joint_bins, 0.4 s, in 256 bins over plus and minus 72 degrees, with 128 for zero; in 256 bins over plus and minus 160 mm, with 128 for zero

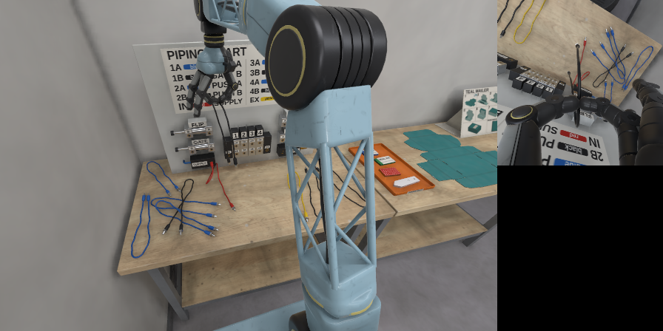R joints 0 22 10 69 -2 90 -100, 738 84 442, -1 3 -100, -32 95 3, 0, tips 0 -13 159, 30 95 176, 0 8 161, -30 94 176. Torso joints 469. Base. Head -16 40. Camera 22 180 750, 74 -21 -64, -28 -96 0

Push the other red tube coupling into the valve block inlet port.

126 128 123 128 130 127 157 1 128 128 128 128 128 128 128 128 128 128 128 128 128 128 128 128 128 128
